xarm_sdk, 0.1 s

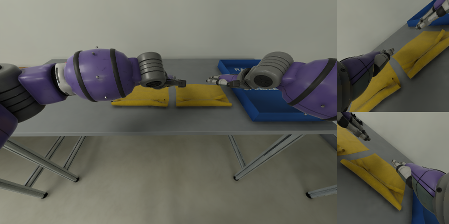R 599 -219 911, 12 5 -99, 98 17 12, 29, tips 55 104 74, 27 143 96, 4 154 102, -17 145 98. L 598 0 912, 12 -5 -99, -98 18 -12, 30, tips 56 -104 75, 27 -144 97, 4 -154 102, -17 -145 97. Base. Head 0 46. Camera 187 0 1239, 70 0 -72, 0 -100 0
right.set_servo_cartesian([599.0, -219.0, 910.9, 173.0, -1.4, 100.2])
right.set_gripper_position(260)
right.move_thumb(55.3, 104.2, 74.1)
right.move_index(26.8, 143.5, 96.5)
right.move_middle(4.2, 153.6, 102.0)
right.move_ring(-17.5, 144.9, 97.5)
left.set_servo_cartesian([598.5, 0.5, 911.6, -172.9, -1.7, -100.6])
left.set_gripper_position(267)
left.move_thumb(55.6, -103.5, 74.6)
left.move_index(26.8, -143.6, 96.6)
left.move_middle(4.3, -153.8, 101.7)
left.move_ring(-17.5, -145.2, 97.4)
base.move(0.0, 0.0, 0.0)
head.move(0.0, 45.8)

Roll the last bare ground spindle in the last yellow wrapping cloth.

right.set_servo_cartesian([582.0, -204.6, 904.0, 169.3, -2.2, 100.8])
right.set_gripper_position(266)
right.move_thumb(55.3, 104.2, 74.0)
right.move_index(26.8, 143.6, 96.3)
right.move_middle(4.1, 153.7, 101.8)
right.move_ring(-17.3, 145.3, 97.2)
left.set_servo_cartesian([581.5, 29.1, 903.8, -169.2, -2.6, -101.2])
left.set_gripper_position(268)
left.move_thumb(55.5, -104.1, 75.3)
left.move_index(26.7, -143.7, 96.5)
left.move_middle(4.4, -153.7, 101.7)
left.move_ring(-17.4, -145.1, 97.4)
base.move(0.1, 0.2, 0.0)
head.move(0.0, 45.7)
